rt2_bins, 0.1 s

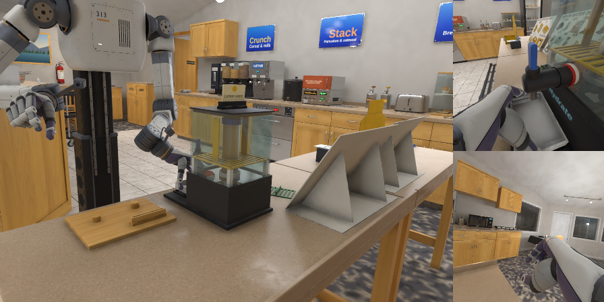R 517 -346 1051, 77 -4 -64, 45 -67 59, 11, tips 15 28 124, 15 66 125, 6 43 74, -10 40 66, -21 39 60. L 492 106 827, 56 6 -83, 3 -100 -5, 96, tips 15 20 118, 21 -111 122, 4 -110 124, -12 -115 116, -29 -98 106. Camera 1266 -515 1174, -70 68 -23, 69 72 4

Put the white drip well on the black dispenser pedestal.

0 128 128 128 128 128 128 224 128 128 128 128 128 128 128 128 128 128 128 128 128 128 128 128 128 127 128 128 128 0 128 128 128 128 128 128 128 128 128 128 128 128 128 128 128
